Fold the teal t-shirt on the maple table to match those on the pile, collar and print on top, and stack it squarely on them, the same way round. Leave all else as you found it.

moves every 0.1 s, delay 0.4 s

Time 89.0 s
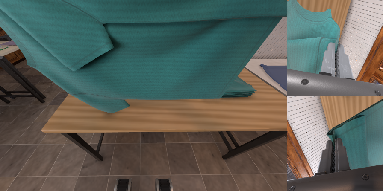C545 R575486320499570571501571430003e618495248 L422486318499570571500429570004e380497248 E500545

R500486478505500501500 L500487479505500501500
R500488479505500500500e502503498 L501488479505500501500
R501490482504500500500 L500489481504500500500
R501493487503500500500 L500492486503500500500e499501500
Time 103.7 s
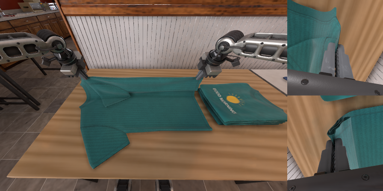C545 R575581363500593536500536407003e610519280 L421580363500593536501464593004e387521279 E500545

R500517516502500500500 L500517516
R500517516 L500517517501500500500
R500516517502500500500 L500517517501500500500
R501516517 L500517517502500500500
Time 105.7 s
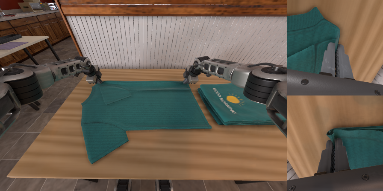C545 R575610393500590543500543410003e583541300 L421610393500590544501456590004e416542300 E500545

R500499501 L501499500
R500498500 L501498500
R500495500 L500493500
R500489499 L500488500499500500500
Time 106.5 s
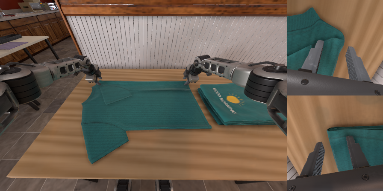C545 R575608393500590543500543410040e583541300 L421607394500590544501456590041e415541300 E500545

R498479491494500500500 L503479489494500500500
R498480487493500500500 L504481485493500500500
R499482482492500500500 L505482480492500500500
R499484479492500500500 L506484476492500500500
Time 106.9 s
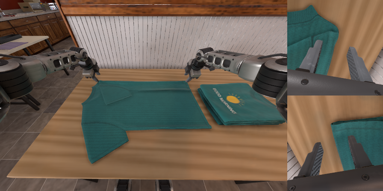C545 R575599391500592540499540408045e585536299 L421598392500592540500460592045e413536299 E500545

R498486477493500500500 L506487474493500500500
R499489478493500500500 L506490474494500500500e485486490
R499492481494500500500 L506493479495500500500
R499495486496500500500e506491496 L504496485496500500500
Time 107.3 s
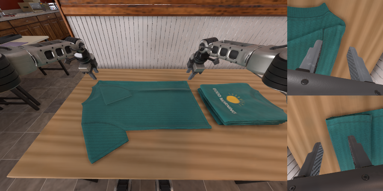C545 R574591385500595530499530405045e587530298 L423590385500595530501470595045e410530298 E500545

R500498493 L502499492
R500499498 L501500497
hold
hold
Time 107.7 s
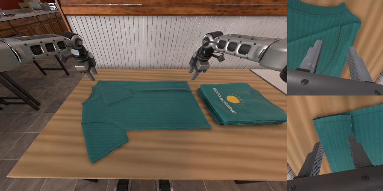C545 R573586376500598522499522402045e592525296 L425586375500597522501478597045e404525294 E500545

B499500500
B492500500
B480500500
B466500500
B454500500
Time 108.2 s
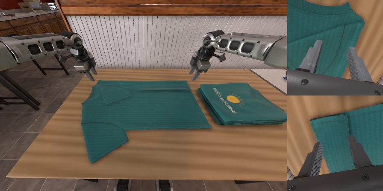C545 R573585375500598521499521402045e593523295 L426585373500598521501479598045e403524294 E500545

B445500499
B440500499
B439500499
B441500500
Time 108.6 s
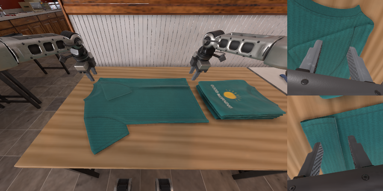C545 R573586375500598521499521402045e593523297 L426586373500598521501479598045e403524296 E500545

B447500500
B457500500
B470500500
L500501502499500500500 B483500500
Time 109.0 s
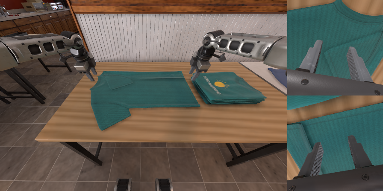C545 R573585375500598521499521402045e593524298 L426585373500598521501479598045e403524297 E500545

hold
hold
hold
hold
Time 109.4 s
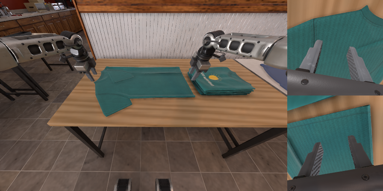C545 R573585375500598521499521402045e593524295 L426585374500598522501478598045e403524294 E500545

L500500499
hold
hold
hold
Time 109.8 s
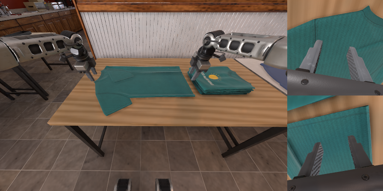C545 R573586375500598521499521402045e593523295 L426585373500598521501479598045e404524294 E500545

R500501498499500500500 L503500496
R500503497 L506501492499500500500
R500505495498500500500 L509502488498500500500
R501506494497500500500 L512504484497500500500
R501508493496500500500 L515505481497500500500
